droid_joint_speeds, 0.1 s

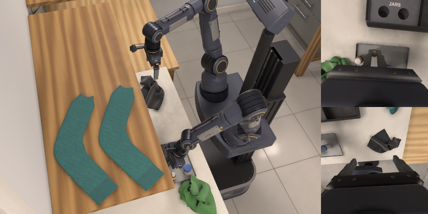R joints -14 11 8 87 -20 90 24, 410 -176 287, 0 0 -100, 0 -100 0, 110. L joints -18 20 -21 121 -37 18 28, 464 229 65, 41 0 -91, 0 -100 0, 15. Torso joints 462. Base. Camera 724 825 1466, -20 -54 -82, -95 30 3

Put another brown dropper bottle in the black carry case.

[0.00, 0.00, 0.00, 0.00, 0.00, 0.00, 0.00, 0.00, 0.00, -0.19, 0.11, -0.07, 0.10, 0.27, -0.11, 1.00, 0.000, 0.000, 0.000, 0.00]
